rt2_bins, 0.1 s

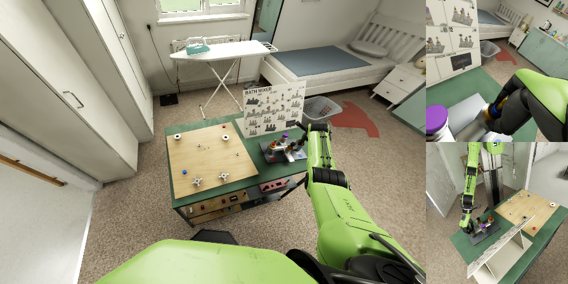R 665 -462 84, 10 8 -99, 64 -77 0, 16, tips 11 24 124, 15 65 125, 7 45 77, -10 40 68. Base. Camera 124 6 734, 60 5 -80, 9 -100 0

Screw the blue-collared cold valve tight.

0 128 128 128 128 128 128 199 127 127 128 129 129 128 128 128 128 128 128 128 128 128 128
